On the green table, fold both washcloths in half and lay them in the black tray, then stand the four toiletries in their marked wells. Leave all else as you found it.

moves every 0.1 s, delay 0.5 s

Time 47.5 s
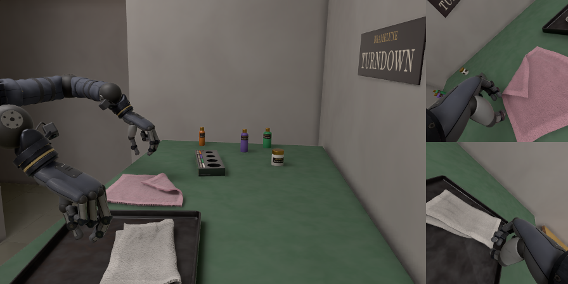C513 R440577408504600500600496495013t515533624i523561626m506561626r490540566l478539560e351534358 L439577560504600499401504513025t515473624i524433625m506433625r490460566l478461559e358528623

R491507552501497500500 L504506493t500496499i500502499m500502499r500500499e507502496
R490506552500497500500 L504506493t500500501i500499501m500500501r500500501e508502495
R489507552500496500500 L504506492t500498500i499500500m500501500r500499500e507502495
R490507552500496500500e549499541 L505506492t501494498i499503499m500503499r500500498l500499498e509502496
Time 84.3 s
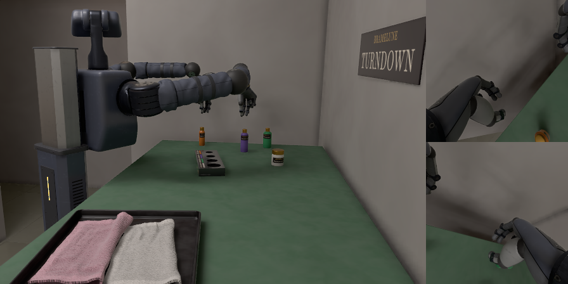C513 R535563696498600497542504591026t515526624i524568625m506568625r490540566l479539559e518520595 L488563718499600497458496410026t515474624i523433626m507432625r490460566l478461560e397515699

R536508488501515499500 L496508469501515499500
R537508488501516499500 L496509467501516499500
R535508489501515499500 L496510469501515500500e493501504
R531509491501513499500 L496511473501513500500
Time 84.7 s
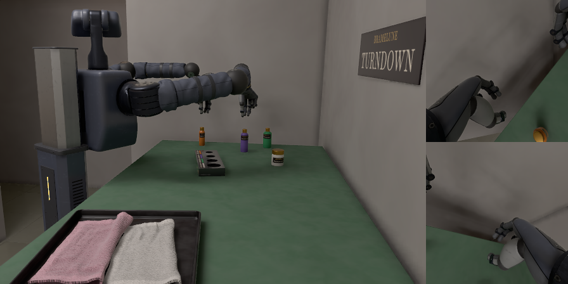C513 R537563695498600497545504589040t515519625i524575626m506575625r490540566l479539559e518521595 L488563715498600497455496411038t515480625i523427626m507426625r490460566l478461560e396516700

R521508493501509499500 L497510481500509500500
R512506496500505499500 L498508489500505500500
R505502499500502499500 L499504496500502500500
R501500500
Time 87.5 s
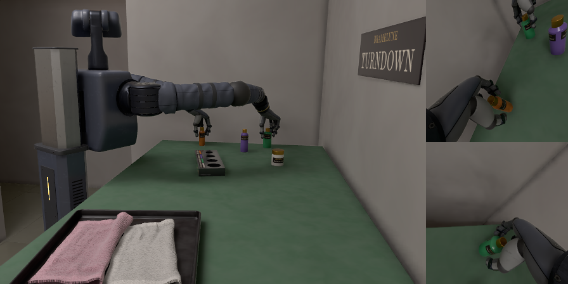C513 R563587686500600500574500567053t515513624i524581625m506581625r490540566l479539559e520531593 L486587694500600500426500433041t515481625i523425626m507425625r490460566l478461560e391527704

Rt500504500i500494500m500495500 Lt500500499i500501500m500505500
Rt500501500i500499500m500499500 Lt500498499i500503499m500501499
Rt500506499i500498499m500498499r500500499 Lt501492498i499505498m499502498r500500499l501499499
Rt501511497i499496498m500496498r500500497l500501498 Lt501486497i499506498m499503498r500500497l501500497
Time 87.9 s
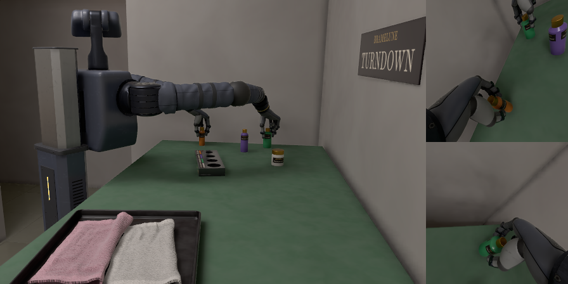C513 R563587686500600500574500567040t515519624i524574625m506574625r490540566l479539559e520531593 L486587694500600500426500433027t515474625i523433626m507432625r490460566l478461560e391527704

Rt501514497i499494499m500494498l501500497 Lm500504498l501500497
R500499500r500500497l501500497 L500499500i499506498m500505499r500500497l501500497
R500493500i499493499m500494498r500500497l501501498 L500493500i499507498r500500497l501500497
R500485500r500500497l500500498 L500485500t502488497r500500497
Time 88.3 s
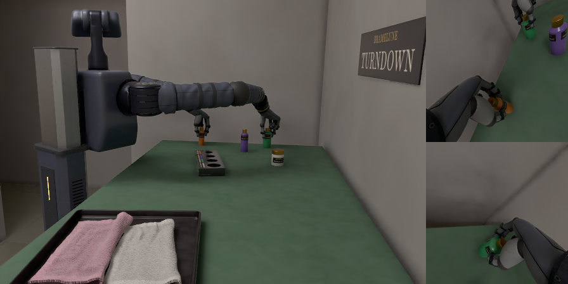C513 R563586686500600500574500567035t515520625i524570626m506570626r490540566l479539559e520531593 L486587694500600500426500433024t515475624i524436626m507436626r490460566l478461560e391527704

R499472500r500500497l500500498 L499473500t502487497m500505498r500500497l500500498
R499462499 L499462499r500499497l500500498
R500455499r500501497l500501498 L499456499l500499498e498476497
R500455499 L500455500r500499498l500499498e498475496
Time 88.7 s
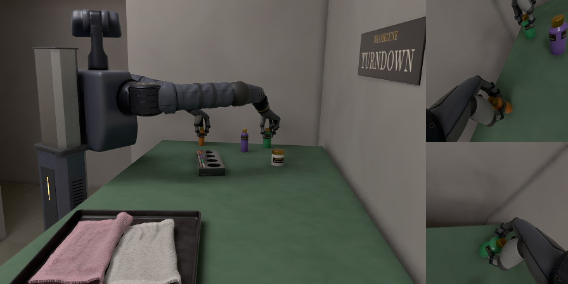C513 R563587686500600500574500567033t515522624i524570626m507570625r490540563l479539557e520531593 L486587694500600500426500433021t515472624i524436625m506435625r490460563l479461557e391527704

R499456500 L500456500e499477495
R499459500r500501499l500501498 L500459500
R499469501 L500469500r499499499l500499499
R500479500 L500480500
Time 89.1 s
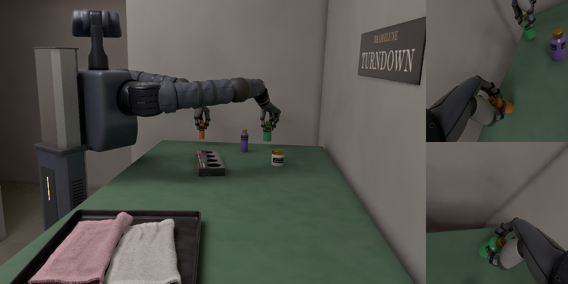C513 R563576686500600500574500567033t515522624i524570626m507570625r490540560l479539554e520526592 L486577694500600500426500433021t515472624i524437625m506436625r490460559l479461554e390522704

R500491500r499501499 L500490500
R501497500 Lr500498499l500499499
R500500500 L500500500
hold
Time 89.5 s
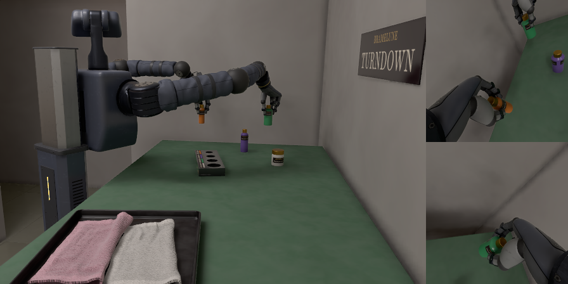C513 R563557686500600500574500567033t515522624i524570626m507570625r490541557l479541552e518518593 L486558694500600500426500433021t515472624i524437625m506436625r490459557l479460552e389512702

hold
hold
B499500497
B498500487
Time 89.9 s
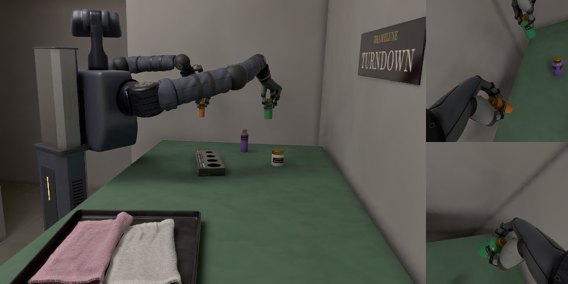C513 R563552686500600500574500567033t515522624i524570626m507570625r490542556l478541551e517516594 L486553694500600500426500433021t515472624i524437625m506436625r490458556l478459551e389510702

B495500472
R501499497 L501499498 B492500458
B490500446
R501499496 B488501437
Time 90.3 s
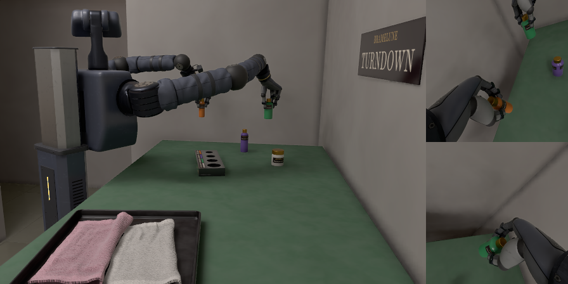C513 R563552686500600500574500567033t515522624i524570626m507570625r490542556l478541551e517516594 L486553694500600500426500433021t515472624i524437625m506436625r490457556l478458550e390510702

L500499498 B487501430
B486501427
B486501427
B486501428
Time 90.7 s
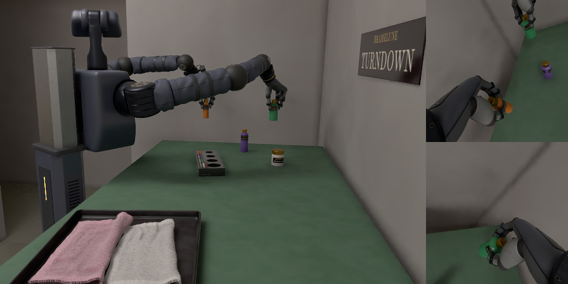C513 R569552672500600500579500561033t515522624i524570626m507570625r490542556l478541551e516516583 L492553685500600500421500439021t515472624i524437625m506436625r490457556l478458550e397510700

B487501433
B489501441
B491501452
R500499502 L500500502 B493500464
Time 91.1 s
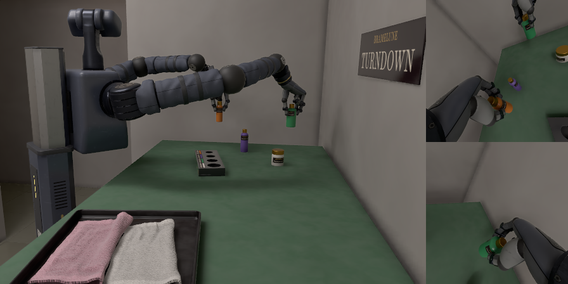C513 R580552628500600500590500544033t515522624i524570626m507570625r490542556l478541551e510516553 L507553657500600500410500456021t515472624i524437625m506436625r490457556l478458550e417510691

R500499503 L499500503 B496500478
L499500503 B499500491
R500500504
R500500503 L500501502
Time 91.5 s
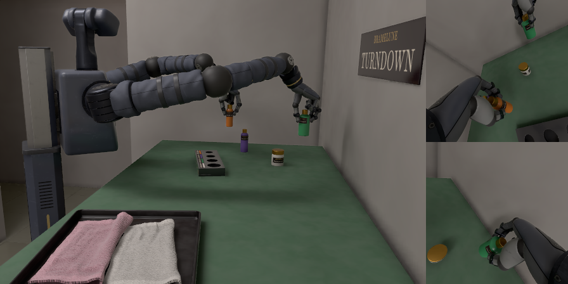C513 R581552584500600500597500525033t515522624i524570626m507570625r490542556l478541551e498516524 L516553627500600500403500475021t515472624i524437625m506436625r490457556l478458550e434510679

hold
hold
hold
hold
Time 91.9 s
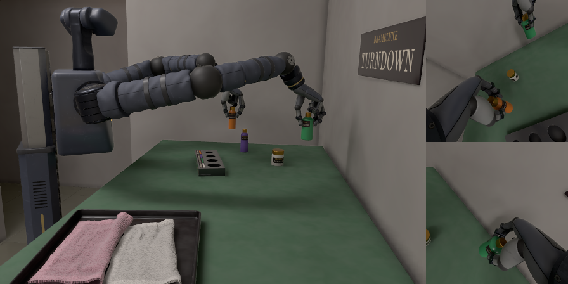C513 R579552568500600500598500518033t515522624i524570626m507570625r490542556l478541551e492516515 L517553616500600500402500482021t515472624i524437625m506436625r490457556l478458550e440510674

hold
R493501502500499500500 L501500503
R484503505500498500500 L501499507500499500500
R471506510500496500500 L503499514t501487496
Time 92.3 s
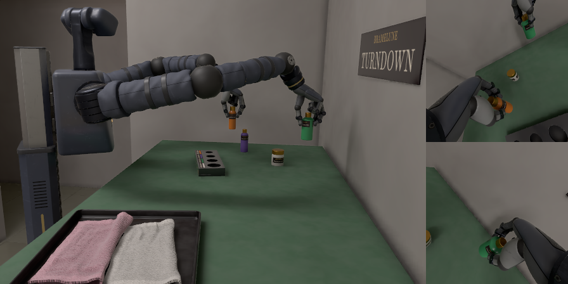C513 R579552569500600500598500518033t515522624i524570626m507570625r490542556l478541551e492516516 L517553617500600500402500482021t515472624i524437625m506436625r490457556l478458550e440510674

R460508514500495500500 L504499519500498500500
R454509516500494500500 L505500522500498500500
R452510516500493500500 L505500523500498500500
R451510516500493501500 L506500524500498500500
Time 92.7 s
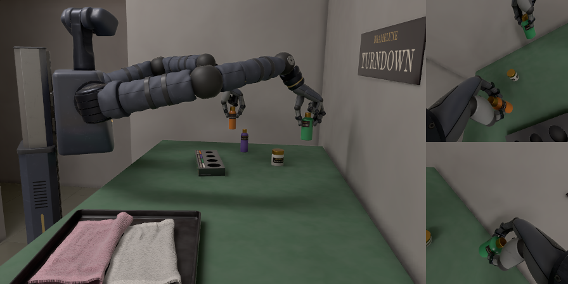C513 R578552570500600500598500518033t515522624i524570626m507570625r490542556l478541551e492516515 L517553617500600500402500482021t515472624i524437625m506436625r490457556l478458550e440510674

R451510517500493501500 L506499523500498500500
R451510518500493501500 L506499523500498500500
R451511517500493501500 L505500523500498499500
R451511517500493501500 L505500524500498499500e494500508
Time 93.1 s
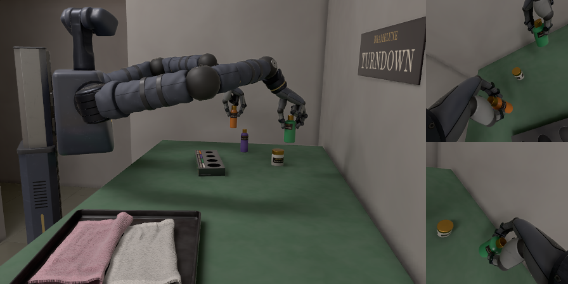C513 R563556575501600500597499525033t515522624i524570626m507570625r490542556l478541551e489516505 L519553624500600500402500480021t515472624i524436625m506436625r490457556l478458550e438511678

R451511517500494500500 L505499524500498500500e495499506
R451510517500494500500 L506499524500498500500e495500506
R451510517500493501500 L506499523500498500500
R452511517500493501500e503497508 L505500522500498500500
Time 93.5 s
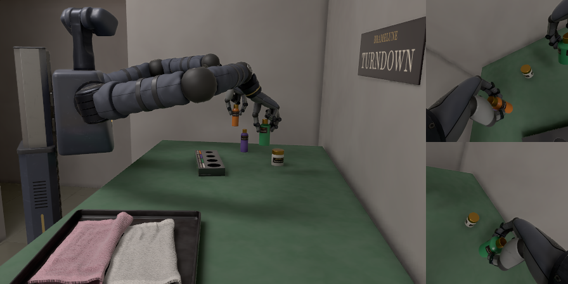C513 R542560582501600500594499535033t515522624i524570626m507570625r490542556l478541551e487517498 L522553634500600500403500477021t515472624i524436625m506436625r490457556l478458550e436513681

R455512516500493501500e504498511 L505500522500498500500
R463514513500495500500e504500511 L504500518500498500500
R473516509500496500500 L503500512
R486514504 L502500506
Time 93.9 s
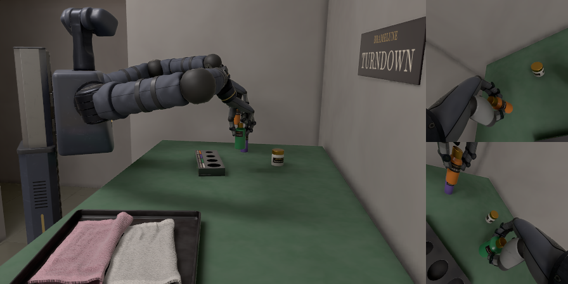C513 R520565589501600500590499544033t515522624i524570626m507570625r490542556l478541551e487518497 L524553645500600500403500474021t515472624i524436625m506436625r490457556l478458550e433513684

R495510501 L501499502
R499506500
hold
hold
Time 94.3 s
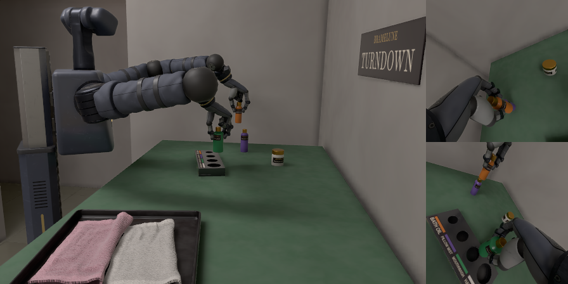C513 R501571595501600500585499552033t515522624i524570626m507570625r490542556l478541551e489517501 L526553654500600500404500471021t515472624i524436625m506435625r490457556l478458550e432514686

hold
hold
hold
hold
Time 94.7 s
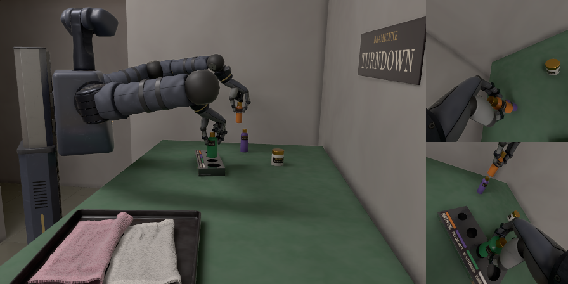C513 R498576596500600500585500553033t515522624i524570626m507570625r490542556l478541551e489519503 L527553656500600500404500471021t515472624i524436625m506435625r490457556l478458550e432514687

R500501500
R500504500
R499507500
R499508500
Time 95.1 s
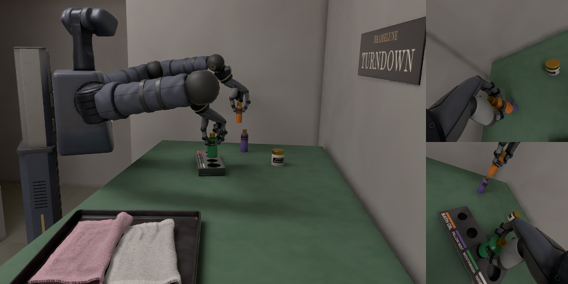C513 R498576596500600500585500553033t515522624i524570626m507570625r490542556l478541551e489519503 L527553656500600500404500471021t515472624i524436625m506435625r490457556l478458550e432514687

R499508500
R500508500
R500510500
R500511500
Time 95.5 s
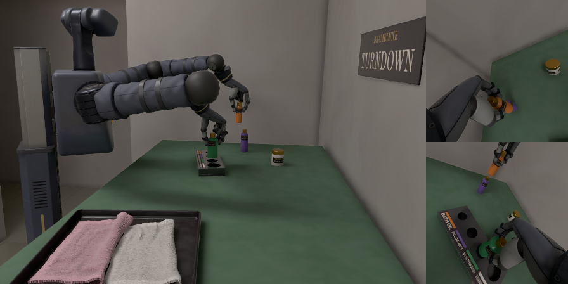C513 R498576596500600500585500553033t515522624i524570626m507570625r490542556l478541551e490520503 L527553656500600500404500471021t515472624i524436625m506435625r490457556l478458550e432514687

R499510500
R500508500
R500504500
hold
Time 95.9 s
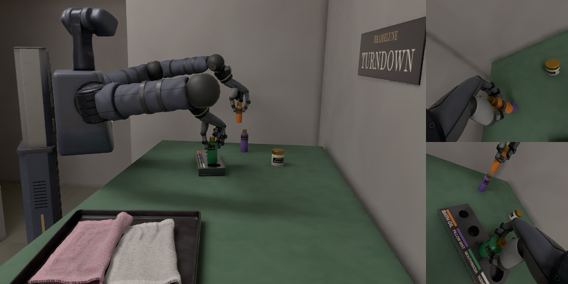C513 R498580596500600500584500553033t515522624i524570626m507570625r490542556l478541551e490522503 L527553656500600500404500471021t515472624i524436625m506435625r490457556l478458550e432514687

hold
Rt500506499i500496499m500497499 L500499500
R500499500t500499500i500499500m500499500
Rt500499500i500502500m500502500 L500498500
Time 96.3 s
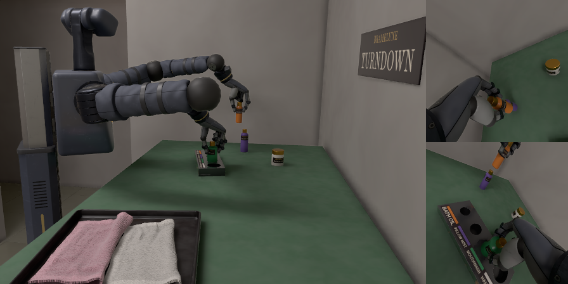C513 R498584597500600500584500554033t515522624i524570626m507570625r490542556l478541551e490524504 L527553656500600500404500471021t515472624i524436625m506435625r490457556l478458550e432514687

R500497500t500498500i500503500m500503500
R500493500t500497500i500504500m500504500
R500488500t500495500i500506500m500505500r500499502l500499501
R500480500t500497500r501497503l501497503
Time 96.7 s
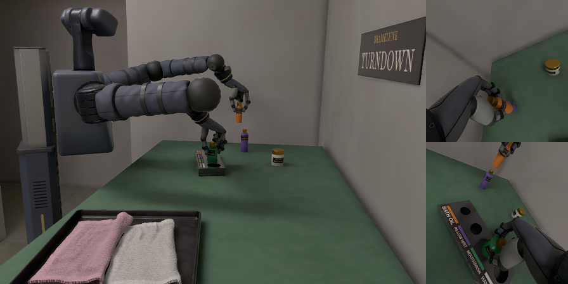C513 R498585597500600500584500553033t515522624i524570625m507570625r490542556l478541551e490524504 L527553656500600500404500471021t515472624i524436625m506435625r490457556l478458550e432514686

R500472499m500503500r500499506l501498505 L499501499
R502469498r500500504 L497502497
R505471495500502500500r500499503 L493505495
R512478490500504500500r500500502l500500502 L484509488500501500500
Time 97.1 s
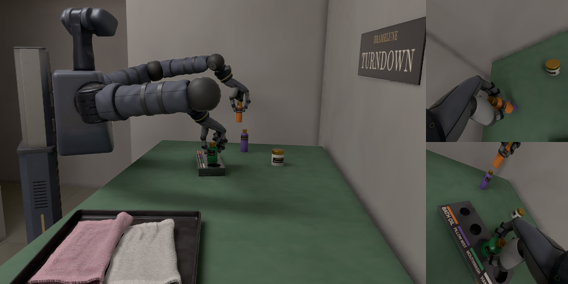C513 R498583597500600500585500553039t515519624i524573626m507573625r490542556l478541551e490524504 L527552656500600500404500471021t515472624i524436625m506435625r490457556l478458550e432514686

R520486484500505501500r500500502 L476514481
R525492479500507501500r500500502l500500502 L470516475500502500500t501487497i499508498m500506497
R528494477500508500500r500500502e493498484 L467518472500503500500e492500508
R529495477499508500500r500500502l501500502 L466519472
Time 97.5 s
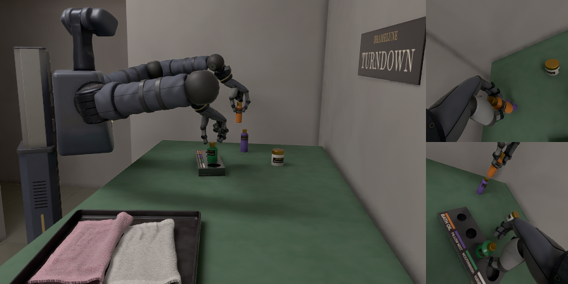C513 R498573596500600500584500553046t515516624i524578626m507577625r490540562l479539556e489518502 L526553655500600500404500471021t515472624i524436625m506435625r490457556l478458550e432514687

R529495477499508500500 L466519472500502501500
R528496477500507500500l500500501 L467520472500503501500
R527496478500507499500 L469519474
R521497482500506499500 L475520479500502500500
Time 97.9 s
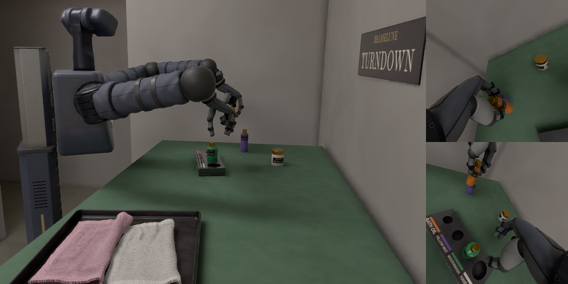C513 R506566590500600500588500547046t515516624i524578626m507578625r490540564l478539558e487517497 L517558648500600500404500473021t515472624i524437625m506436625r490457556l478458550e429516690

R514497488500504500500 L482520486
R508498495 L491516493500501501500e502503499
L497511498
R500500500
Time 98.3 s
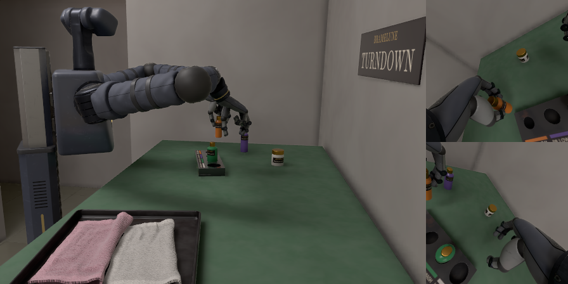C513 R518564580499600500593501536046t515516624i524578626m507578625r490540566l479539559e484517490 L503567635500600500403500476021t514473624i524437625m507436624r490457556l478458550e427517693

hold
L500500500
L500500500
hold
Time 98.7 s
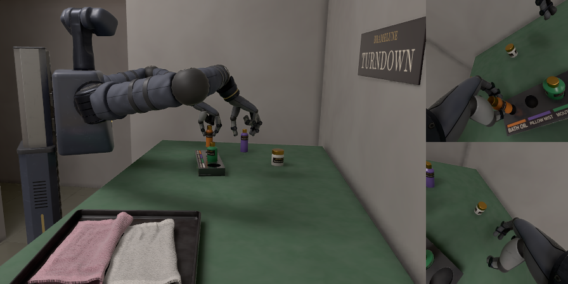C513 R525563575499600500595501531046t515516624i524578626m507578625r490540566l478539560e483518488 L495575629500600500402500478021t514473624i524437625m507436624r490457556l478458550e428520692

hold
Lt503486497m500505499
hold
hold
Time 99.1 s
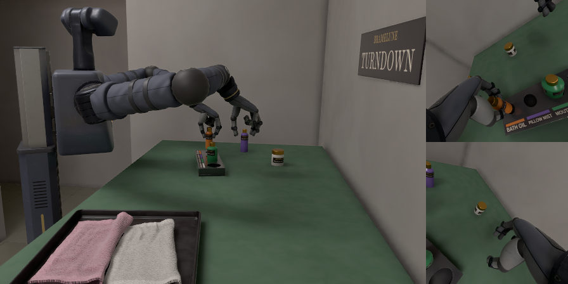C513 R525563575499600500595500531046t515516624i524578626m507578625r490540566l478539560e483518488 L495576629500600500402500478021t514473624i524437625m507436624r490457556l478458550e428520692

hold
L500502500
L500505500
L500507500
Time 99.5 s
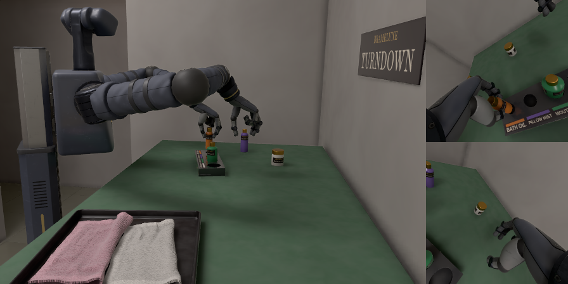C513 R525563575500600500595500531046t515516624i524578626m507578625r490540566l478539560e483518488 L495576629500600500402500478021t515473624i524437626m507436625r490457556l478458550e428520692

L500507500
L500508500
L500509500
L500510500
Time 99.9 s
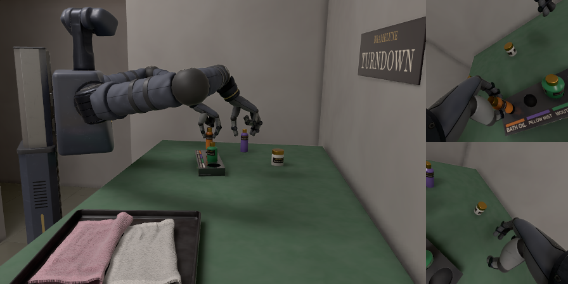C513 R525563575500600500595500531046t515516624i524578626m507578625r490540566l478539560e483518488 L495576629500600500402500478021t515472624i524437626m507436625r490457556l478458550e428520692

L500511500
L499511500
L499508500
L500504500
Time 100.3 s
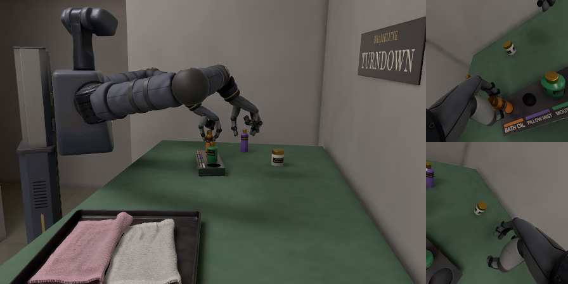C513 R525563575500600500595500531046t515516624i524578626m507578625r490540566l478539560e483518488 L495580629500600500402500478021t515472624i524437626m507436625r490457556l478458550e428522692

hold
hold
Rt500496500i500504500m500504500 Lt501490497i499506498m500504498
R500499500t500492500i500507500m500508500 L500499500t500497499i499502499m500501499
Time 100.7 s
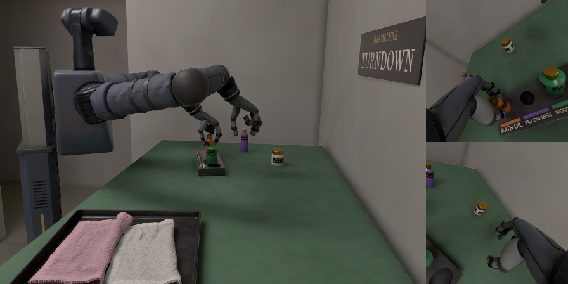C513 R525563575499600500595500531046t515516624i524578626m507578625r490540566l478539560e483518488 L495584629500600500402500478021t515472624i524437626m507436625r490457556l478458550e429525692

R500498500t500493500 Lt500501500i500499500m500499500
L500497500t500502500i500498500m500498500
L500493500t500503500i500497500m500497500
L499488500t500504500i500496500m500496500
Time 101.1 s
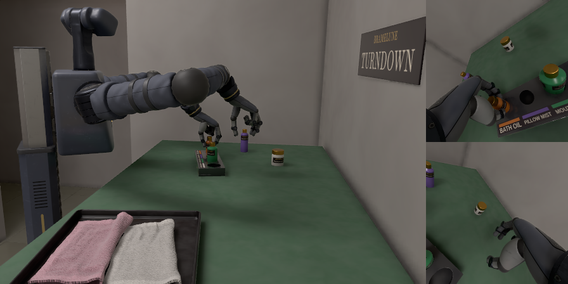C513 R525563575500600500595500531046t515516624i524578626m507578625r490540566l478539560e483518488 L495585629500600500402500478021t515472624i524437626m507436625r490457556l478458550e429526692

L499479500t500504500i500493500m500495500r500502504l500502504
L500471500r500501503l500501503e497481499
R500501500 L500466500t500501500i500497500m499498500r500502507l501502505
R501502501 L500466500r500500504
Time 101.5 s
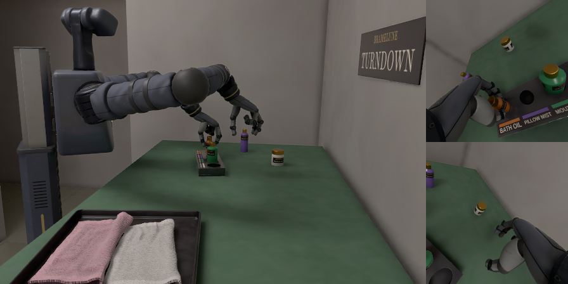C513 R525562575500600500595500531061t515509624i524585626m507585625r490540566l478539560e483518488 L495585629500600500402500478024t515474625i524435626m507434625r490457556l478458550e429525692

R506502506 L500471500r500500504l500500502
R514503513 L500478500r500500502l500500502
R523504522500499500500 L500487500r500500502
R531505529500498499500
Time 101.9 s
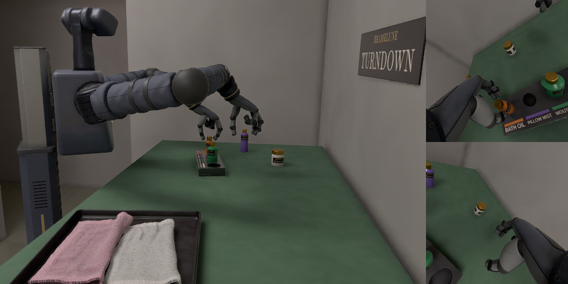C513 R525562575500600500595500531061t515509624i524585626m507585625r490540566l478539560e483517488 L495576629500600500402500478034t515478624i524429626m507429625r490458559l478460553e428521692

R535506532500498499500e515499538 Lr500500501l500500502
R536506533500498499500 Lr500501501
R536506534500498499500 L500500500
R535506534500497499500 Ll501500501
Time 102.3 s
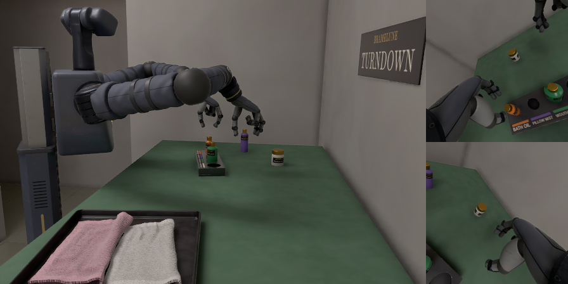C513 R528563577499600500595501531061t515509624i524585626m507585625r490540566l478539560e484518491 L495564629500600500402500478035t515479624i524428626m506428625r490459564l478460556e427515692

R535507533
R534509531501498499500
R527516525
R518521517
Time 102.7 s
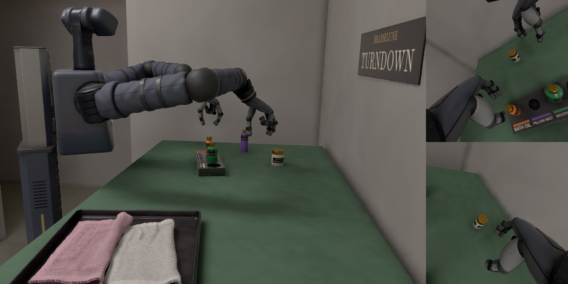C513 R542566591500600499594501533061t515509624i524585626m507585625r490540566l478539560e490518506 L495563629500600500402500478035t515479624i524428626m506428625r490459565l478461559e427514692

R509521508
R504517502
R501510500
R500504500500499500500
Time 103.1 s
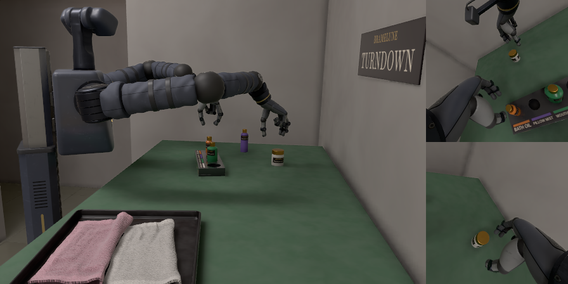C513 R557569605500600499593501537061t515509624i524585626m507585625r490540566l478539560e494521526 L495563629500600500402500478035t515479624i524428626m506428625r490460566l479461560e427514692

hold
hold
hold
R499504500
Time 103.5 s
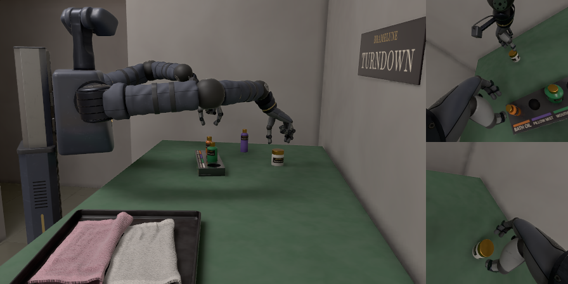C513 R562577610500600500593500537061t515509624i524585626m507585625r490540566l478539560e494526533 L495563629500600500402500478035t515479624i524428626m506428625r490460566l479461560e427514692

R499509501
R499515501
R499518501
R499517500
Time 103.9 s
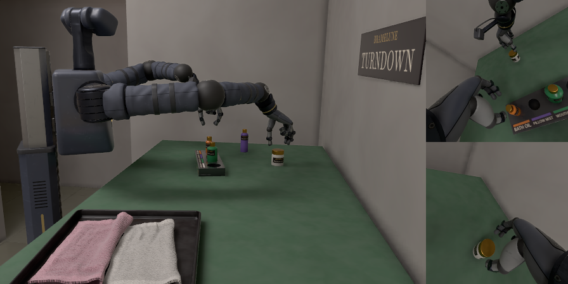C513 R562578610500600500592500538061t515509624i524585626m507585625r490540566l478539560e494527533 L495563629500600500402500478035t515479624i524428626m506428625r490460566l479461560e427514692

R500512500
R500505500
hold
hold
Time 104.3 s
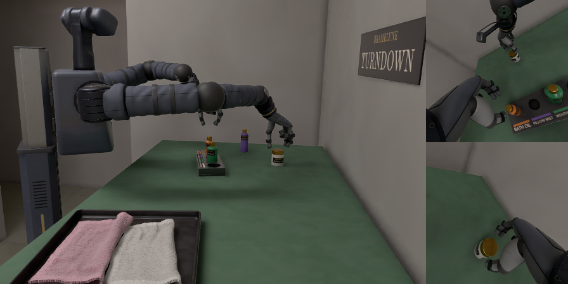C513 R562582610500600500593500538061t515509624i524585626m507585625r490540566l478539560e494529533 L495563629500600500402500478035t515479624i524428626m506428625r490460566l479461560e427514692

R500500500
Rt500506500i500496500m500496500
Rt500507500i500495500m500495500
Rm500495500
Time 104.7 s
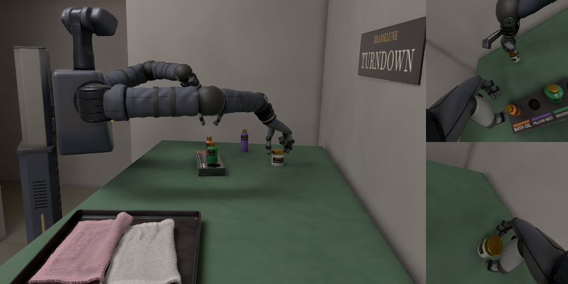C513 R562587610500600500593500538061t515509624i524585626m507585625r490540566l478539560e494531533 L495563629500600500402500478035t515479624i524428626m506428625r490460566l479461560e427514692

Rt500504500i500495500m500495500
Rt500504500i500495500m500495500
Ri500495500m500495500
Rt500504500i500494500m500495500
